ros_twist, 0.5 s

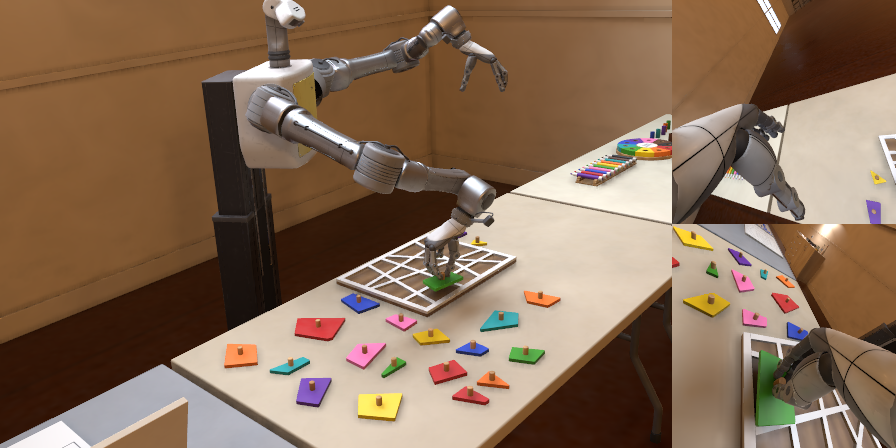R 548 -246 70, 0 0 -100, -90 -43 0, 6, tips 17 38 134, 26 61 135, 7 60 135, -11 44 67. L 625 265 476, 0 0 -100, -100 0 0, 104, tips 9 10 133, 25 -112 135, 7 -113 135, -11 -113 131. Base. Camera 740 -1994 892, -25 90 -35, 97 24 -7

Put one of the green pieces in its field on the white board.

right_twist: {linear: {x: -0.010, y: -0.006, z: -0.019}, angular: {x: 0.00, y: 0.00, z: 0.18}}
right_gripper: {position: 0.000}
right_thumb: {thumb_x: 0.000, thumb_y: 0.000, thumb_z: 0.000}
right_index: {index_x: 0.000, index_y: 0.000, index_z: 0.000}
right_middle: {middle_x: 0.000, middle_y: 0.000, middle_z: 0.000}
right_ring: {ring_x: 0.000, ring_y: 0.000, ring_z: 0.000}
left_twist: {linear: {x: 0.000, y: 0.000, z: 0.000}, angular: {x: 0.00, y: 0.00, z: 0.00}}
left_gripper: {position: 0.104}
left_thumb: {thumb_x: 0.000, thumb_y: 0.000, thumb_z: 0.000}
left_index: {index_x: 0.000, index_y: 0.000, index_z: 0.000}
left_middle: {middle_x: 0.000, middle_y: 0.000, middle_z: 0.000}
left_ring: {ring_x: 0.000, ring_y: 0.000, ring_z: 0.000}
cmd_vel: {linear: {x: 0.000, y: 0.000}, angular: {z: 0.000}}
